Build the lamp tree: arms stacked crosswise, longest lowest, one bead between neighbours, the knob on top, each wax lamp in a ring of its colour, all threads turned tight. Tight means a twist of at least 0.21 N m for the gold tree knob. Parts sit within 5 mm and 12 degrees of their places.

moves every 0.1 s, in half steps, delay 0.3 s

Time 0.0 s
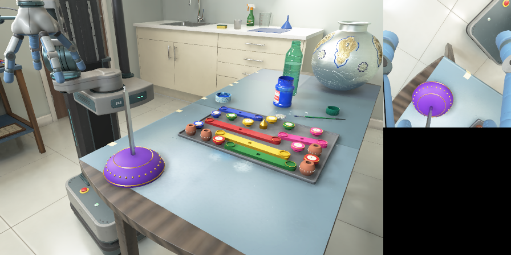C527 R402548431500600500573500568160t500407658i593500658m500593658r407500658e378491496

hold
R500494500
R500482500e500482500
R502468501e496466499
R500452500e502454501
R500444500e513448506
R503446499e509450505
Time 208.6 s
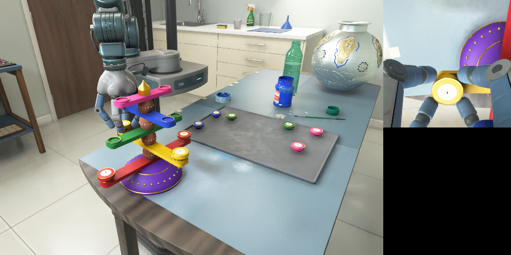C527 R450585425500600500504500400047t500467657i533500657m500533657r467500658e442474481

hold
R493470506
R483444519
R464448550
R457474579502498501500
R497508592
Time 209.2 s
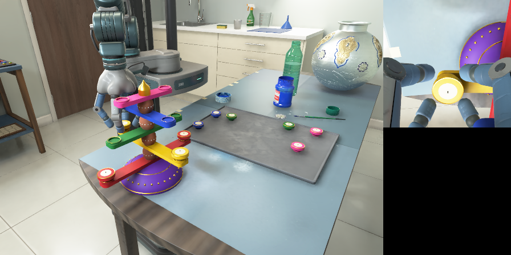C527 R450585426500600500504500400052t500465657i536500657m500535658r464500658e441473482

R554534589
R595542578
R608536568e522502509
R613528562501498498500e527504498
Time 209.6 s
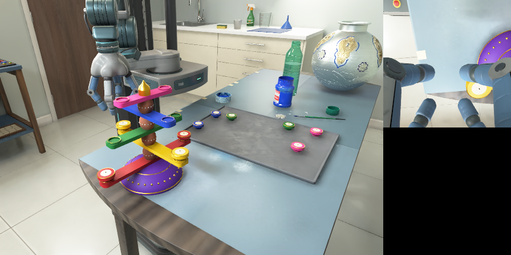C527 R444577440500600500505500400052t500465657i536500657m500535658r464500658e437468497

R618522561
R622520556
R619516558
R618512559
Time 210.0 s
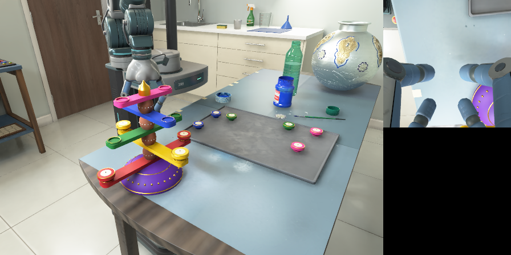C527 R466585456499600500505500400052t500464657i536500657m500535658r464500658e443468500

R619512558
R621512558
R618512559
R618512561
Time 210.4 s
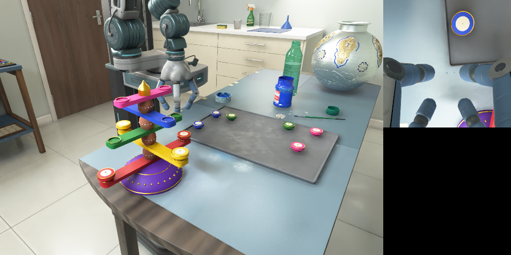C527 R491588468500600500506500400052t500464657i536500657m500535658r464500658e454468496

R617512563501498498500e585524503
R614516564
R605522565
R583530551
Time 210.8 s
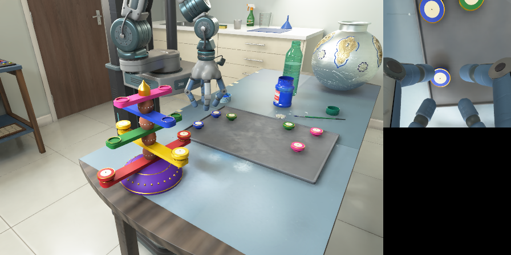C527 R513591479500600500506500400052t500464657i536500657m500535658r464500658e472471493

R555532534
R524520516
R507508505
hold
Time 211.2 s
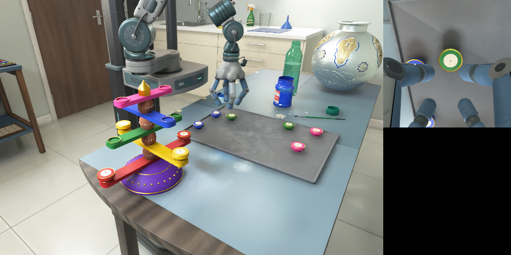C527 R538596493499600500507500400052t500464657i536500657m500535658r464500658e490477495

hold
hold
R499528497
R499556497
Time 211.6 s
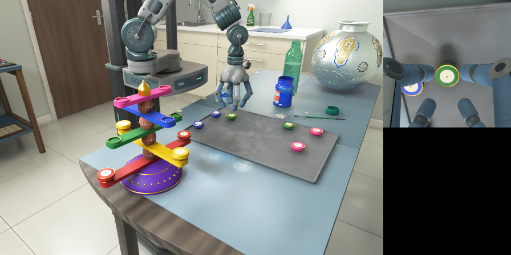C527 R541599496500600500507500400052t500464657i536500657m500535658r464500658e494478496

R500560500
R500544500
R500522500
R500508500
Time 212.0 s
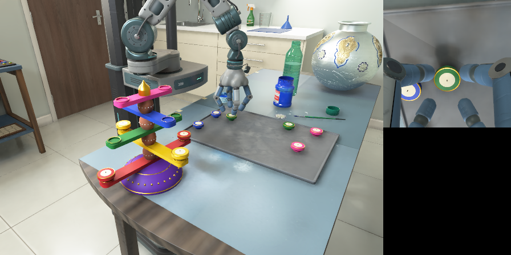C527 R541604495500600500507500400052t500464657i536500657m500535658r464500658e498481495

hold
Rt500504500i496500500m500495500r505500500
hold
Rt500504500m500495500r505500500
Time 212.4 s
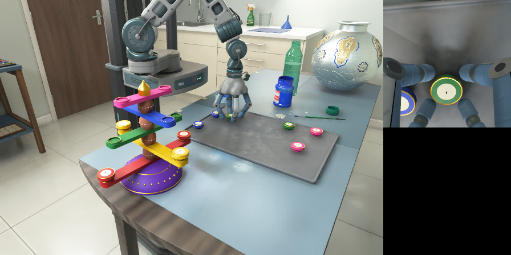C527 R541610495500600500507500400052t500464657i536500657m500535658r464500658e502484495

Rt500504500i496500500m500495500r505500500
Rt500504500i496500500m500495500r505500500
Rt500504500i496500500m500495500r505500500
Rt500499500i496500500m500499500r501500500
Rt500501499i498500499m500496498r504500498
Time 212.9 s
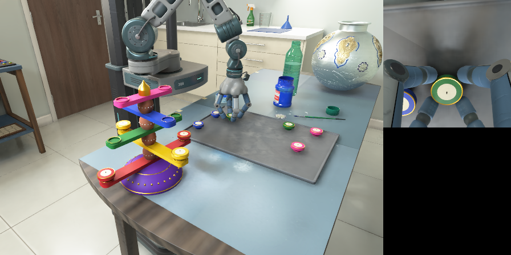C527 R541610495500600500507500400040t500470657i531500657m500529658r470500658e502484495

Rt500505498i494500497m500492496r508500496
Rt500508497i491500496m500488495r512500495
Rm500489496
Ri490500496m500488495r512500495
Rt500507497i489500496
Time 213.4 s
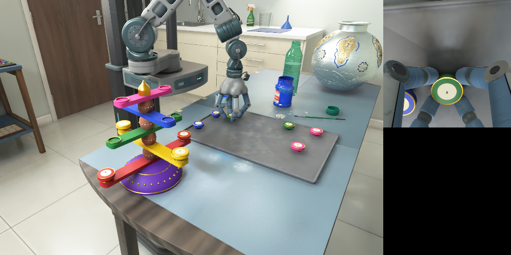C527 R541610495500600500507500400037t500471657i529500657m500527657r472500657e502484495

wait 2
R499468497500498500500
R494436493500494500500
R478418469500480500500e428458490
R462414445500464500500e414460484
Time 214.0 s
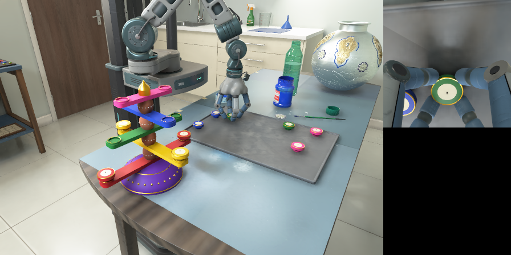C527 R541610495500600500507500400036t500472656i528500657m500527657r473500657e502484495

R449418425500452500500
R444428416499444502500
R439436412499440502500
R438440410499440502500
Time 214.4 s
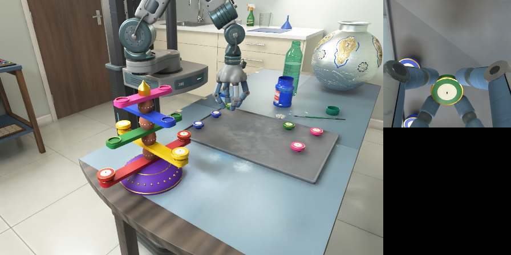C527 R538597491501600500517500401036t500472656i528500657m500527657r473500657e488476493

R436444409499438502500
R437448407499438502500
R436450404499438502500
R434450404499440502500
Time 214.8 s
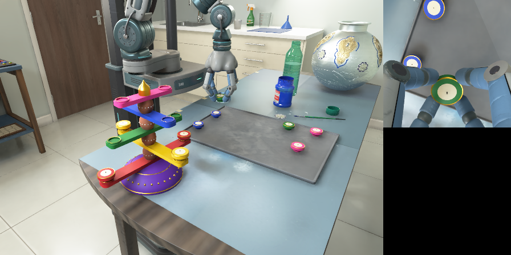C527 R524580471501600500559500419036t500472656i528500657m500527657r473500657e471470490

R433454405499440502500
R432458403500442500500
R430468402500444500500
R430478406497450501500
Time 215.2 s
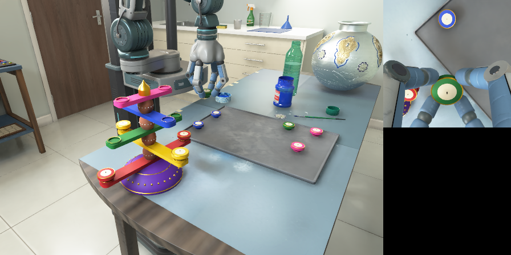C527 R511569452501600501588500453036t500472656i528500657m500527657r473500657e461468490

R442494426497464501500
R459506447499480502500e494514474
R479510472499492502500
hold
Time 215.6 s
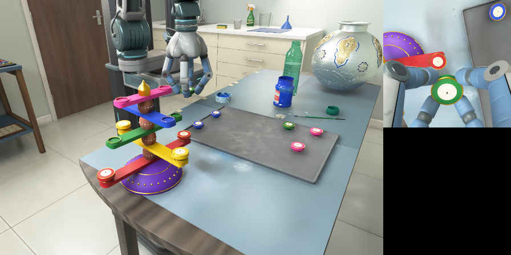C527 R496562432501600501600499492036t500472656i528500657m500527657r473500657e457469485

hold
R502500501
hold
R497514497
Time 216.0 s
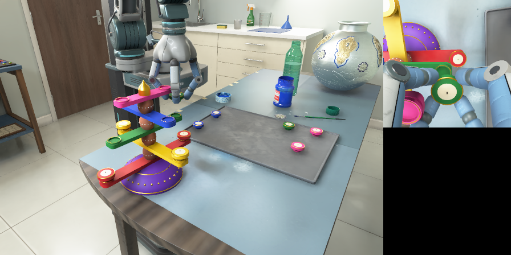C527 R490563425500600501600500501036t500472656i528500657m500527657r473500657e456471481

R492540492498498499500
R489554491
R493546495
R498528499
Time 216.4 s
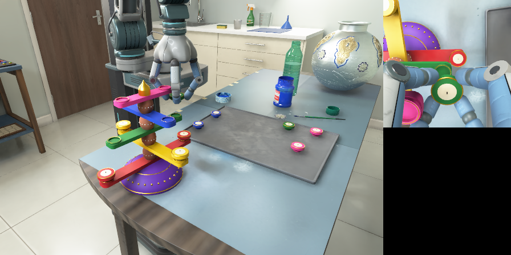C527 R490564424500600501600500501036t500472656i528500657m500527657r473500657e456471481

R500512500
R500502500
hold
hold
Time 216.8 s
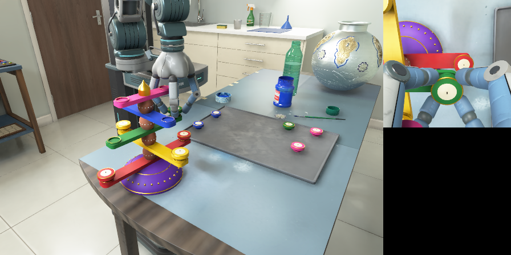C527 R489573423500600500600500502036t500472656i528500657m500527657r473500657e457473478

Rt500503499i494500498m500494498r506500498
Rt500499500i499500500m500499500r499500500
Rt500498500i502500500m500502500r498500500
Rt500496500i504500500m500504500r496500500
Rt500496500i505500500m500504500r496500500
Ri503500500m500505500r496500500
Ri503500500m500504500r496500500
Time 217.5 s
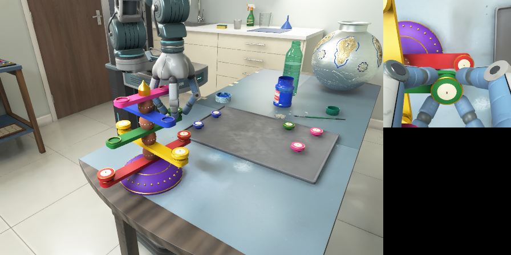C527 R489574423500600500600500502039t500470657i529500657m500528658r471500657e457473478

Rt500499500m500503500
Rt500499501m500502500
Rt500499501
hold
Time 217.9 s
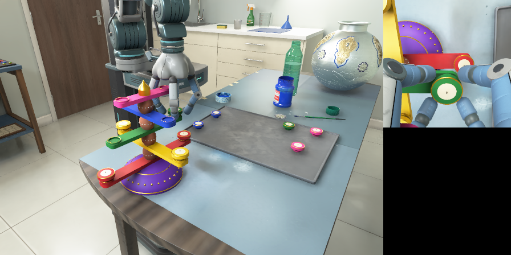C527 R489574423500600500600500502047t500466657i533500657m500533657r467500657e457473478

Rt500499500i501500500
hold
R502496501
R510474508
R525452519
R559458540
R592482560
R611504567
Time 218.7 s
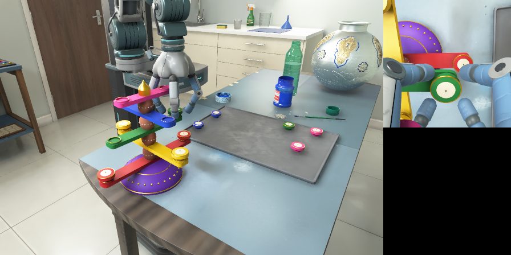C527 R489572424500600500600500502052t500464657i535500657m500535658r465500657e457472479

R615514569502498501500
R614522564
R615526562e566516492
R616528561500498500500
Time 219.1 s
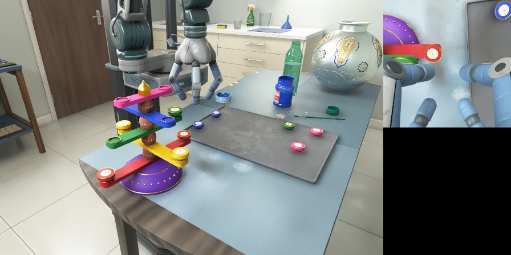C527 R506567434500600500600500502052t500464657i535500657m500535658r465500657e463470483

R616528561
R617530557501498498500
R618532555501498498500
R617534552
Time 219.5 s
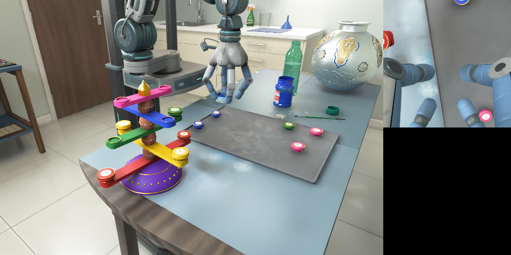C527 R531572448499600500600501503052t500464657i536500657m500535658r465500657e477473482

R618536551501498498500
R617538548e598542504
R616540543499498497500e598548508
R615548541e602556510
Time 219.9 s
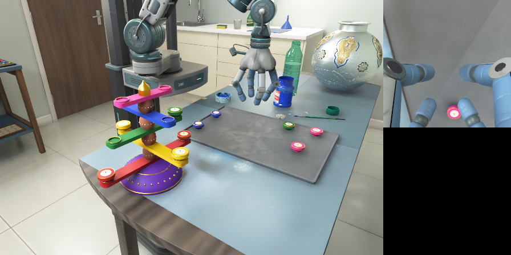C527 R556579460499600500600501504052t500464657i536500657m500535658r465500657e497478481

R608558536499498497500e598562510
R576560525501498498500
R543556511
R516532502
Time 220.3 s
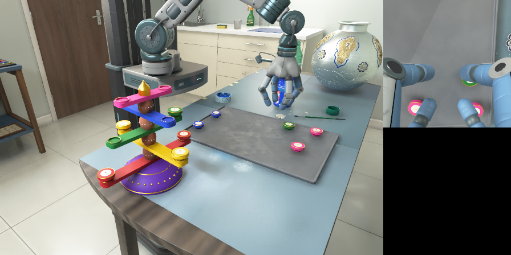C527 R580587470499600500600501506052t500464657i536500657m500535658r465500657e519488482

R503512499
hold
hold
hold
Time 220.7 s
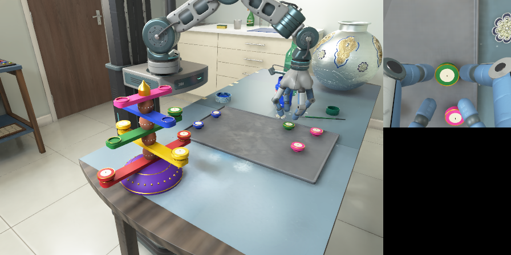C527 R592598473499600501600501506052t500464657i536500657m500535658r465500657e531497483

R500528500498498499500
R499554502
R499560502
R500544500
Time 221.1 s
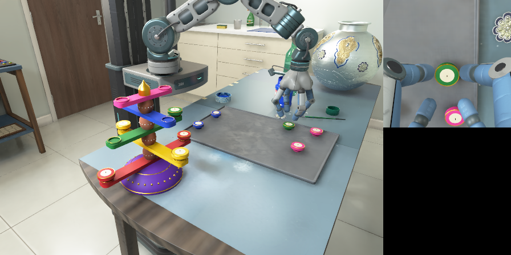C527 R592599473500600501600500506052t500464657i536500657m500535658r465500657e530497483

R498524499
hold
hold
Rt500505500i496500500m500495500r505500500
